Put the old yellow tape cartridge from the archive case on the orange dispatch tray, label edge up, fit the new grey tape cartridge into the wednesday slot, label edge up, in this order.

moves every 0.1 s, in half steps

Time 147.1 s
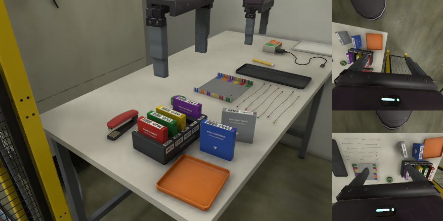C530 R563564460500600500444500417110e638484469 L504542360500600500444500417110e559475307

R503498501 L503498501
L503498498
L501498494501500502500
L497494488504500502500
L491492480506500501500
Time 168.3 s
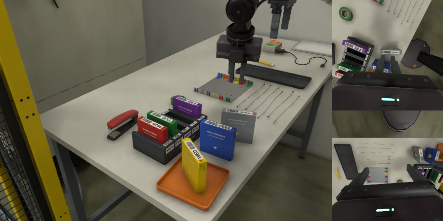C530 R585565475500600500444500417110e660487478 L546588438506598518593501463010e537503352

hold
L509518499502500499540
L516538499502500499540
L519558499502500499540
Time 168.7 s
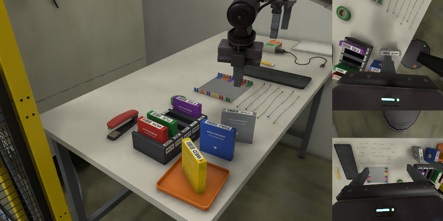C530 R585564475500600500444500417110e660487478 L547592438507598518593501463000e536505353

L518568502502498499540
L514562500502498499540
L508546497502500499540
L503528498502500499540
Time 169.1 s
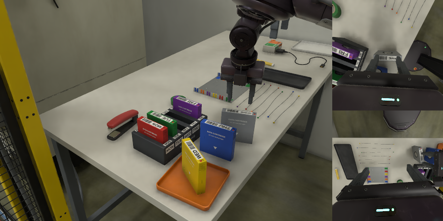C530 R585565475500600500444500417110e660487478 L550605439507598519593500464057e535512355

L501514497502500499540
L501506497500500500539
hold
hold
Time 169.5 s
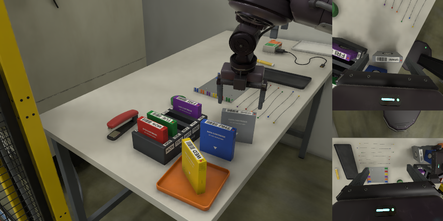C530 R585564475500600500444500417110e660487478 L550608439508598519593500464110e534514356

hold
L500520493502496499500
L500540490503492501500
L502552492500494500500
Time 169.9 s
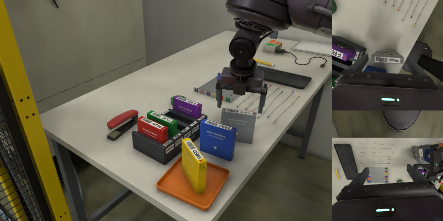C530 R585565475500600500444500417110e660487478 L550612438507598520594500467110e533516355

L501550494
L502540499
L501528497
L501516497
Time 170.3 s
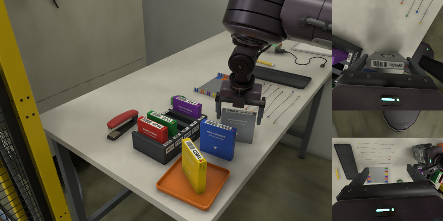C530 R585565475500600500444500417110e660487478 L550621438507598519595499468110e533522357

hold
hold
L502498496501500502460
L502498496501500502460
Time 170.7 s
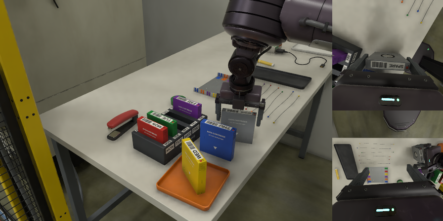C530 R585565475500600500444500417110e660487478 L550622438507598520595500468110e533522357

L501498497500500500460
L501498497500500500460
L502498499500500500490
L502498499502500499490
L501498497502500499490
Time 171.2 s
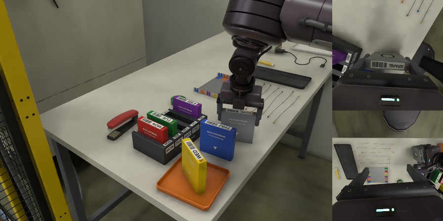C530 R585565475500600500444500417110e660487478 L550622438507598520595500468102e533522357

hold
hold
hold
hold
L501480497
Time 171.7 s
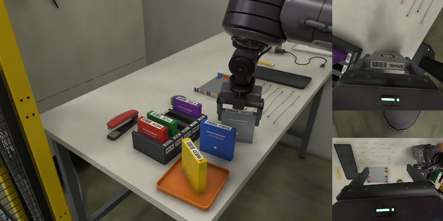C530 R585565475500600500444500417110e660487478 L550622438507598520595500468102e533522357

L501458497
L502434499
L501420497
L501404497e512446489
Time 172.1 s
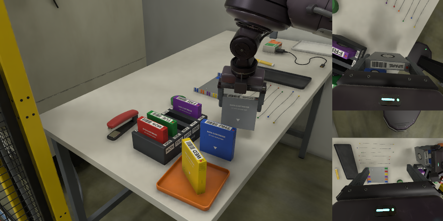C530 R585565475500600500444500417110e660487478 L550607438507598520595500468102e533516354

L496398498
L483400500497504502500
L461412500496510505500
L430440504494518506500
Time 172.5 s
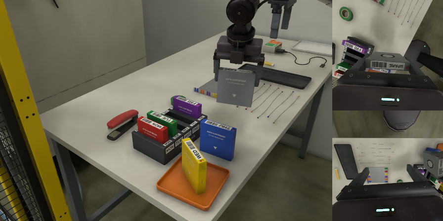C530 R585564475500600500444500417110e660487478 L544587438506598518593502462102e537504352

L404468504493522507500
L394488504494522509500
L391496503494522509500
L391502503492522510500
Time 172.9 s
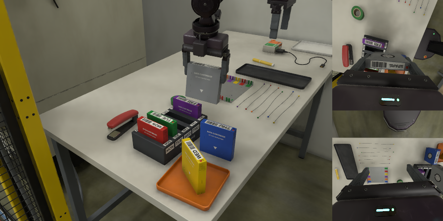C530 R585565475500600500444500417110e660487478 L520585440503599511585504447102e541501358

L396508503492522510500
L408528504495520511500
L427550503497518509500e511562555
L460560498e499566537
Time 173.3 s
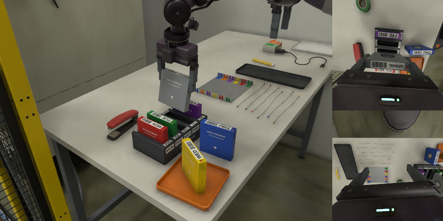C530 R585565475500600500444500417110e660487478 L502593442498600507576506435102e545509371

L489560495e492552517
L501548494500500500500e494538509
L506532494
L504518495
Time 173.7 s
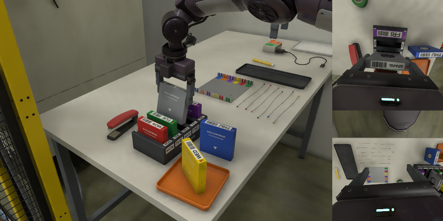C530 R585564475500600500444500417110e660487478 L501602442498600507576506435102e544516372

L504510495
L502506496
hold
L503500493
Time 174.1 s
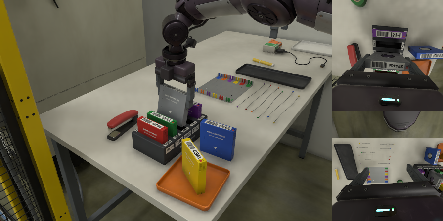C530 R585565475500600500444500417110e660487478 L501604442498600507576506435102e543518373

hold
hold
hold
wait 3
L503498493
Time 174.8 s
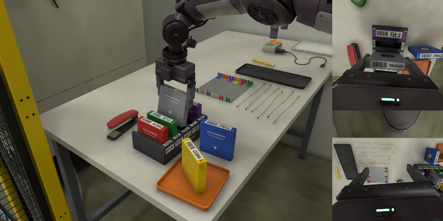C530 R585565475500600500444500417110e660487478 L501604441498600507576506435102e543518372

hold
hold
hold
L501504494501502502500
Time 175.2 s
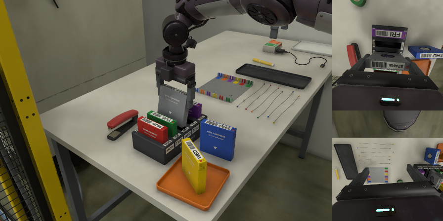C530 R585565475500600500444500417110e660487478 L501604441498600507576506435102e543517372

L500512493
L504510495
L508502497
L507502496505500497500
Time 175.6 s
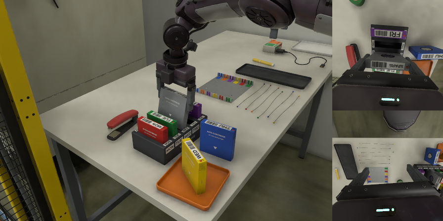C530 R585565475500600500444500417110e660487478 L502606441497600508575507434102e542518371

L500504490507500493500
L495510489508500487500
L493514490508500483500
L492518491508500483500
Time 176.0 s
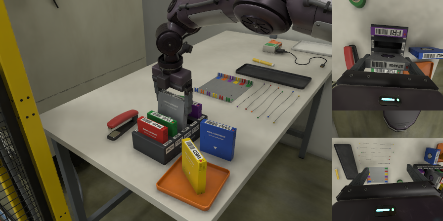C530 R585565475500600500444500417110e660487478 L500608440506599514576504435102e540521368

L493520493506500484500
L496528493503500491500
L501536494
L504538495
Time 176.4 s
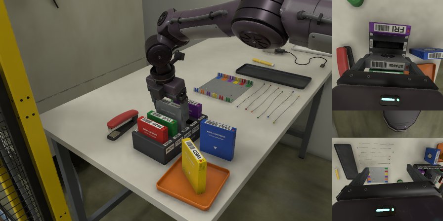C530 R585565475500600500444500417110e660487478 L499615439514598516576500435102e540527370

L502530496
L501522494
L502514496
L502506496
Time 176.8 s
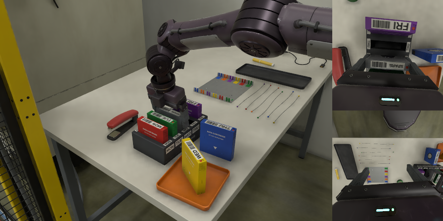C530 R585565475500600500444500417110e660487478 L499621440513598516576500435102e540531371

hold
hold
hold
L503502493502500499510
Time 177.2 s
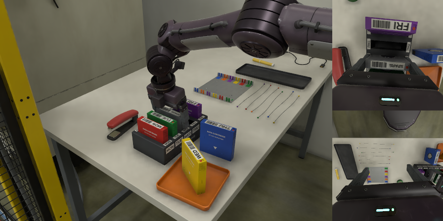C530 R585565475500600500444500417110e660487478 L499621440513598516576500435102e540531371

hold
hold
hold
hold
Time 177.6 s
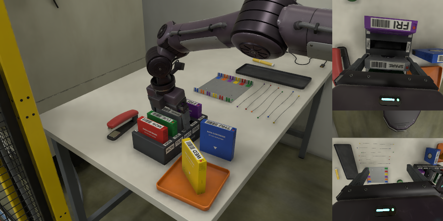C530 R585565475500600500444500417110e660487478 L499622439514598517576500435110e540531371

hold
L502486496
L502466496
L504444495
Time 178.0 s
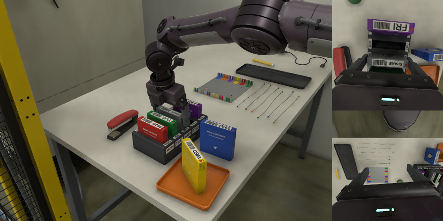C530 R585565475500600500444500417110e660487478 L498617439514598517576500435110e539529370

L506430494
L511422488
L520418477
L526428470
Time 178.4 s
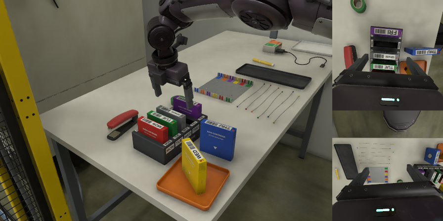C530 R585565475500600500444500417110e660487478 L501600437513598517576501435110e538517364

L524448472
L518470480
L509486489
hold
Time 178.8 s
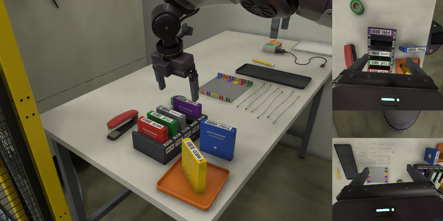C530 R585564475500600500444500417110e660487478 L504594434514598517576501435110e536511358

L502500499
hold
hold
hold
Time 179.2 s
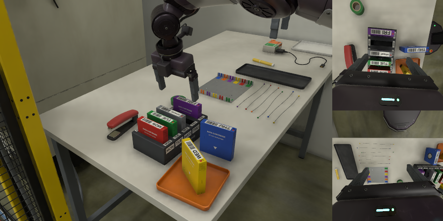C530 R585565475500600500444500417110e660487478 L504594434514598517576500435110e536511358

hold
hold
hold
hold
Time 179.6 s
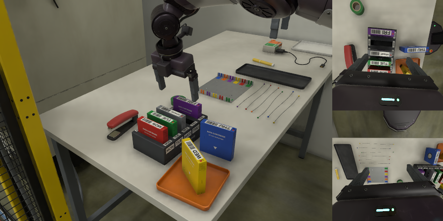C530 R585565475500600500444500417110e660487478 L504594434514598517576500435110e536511358

hold
hold
hold
hold
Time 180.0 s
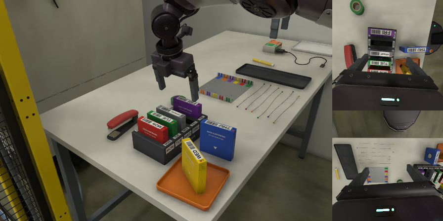C530 R585565475500600500444500417110e660487478 L504594434514598517576500435110e536511358

done
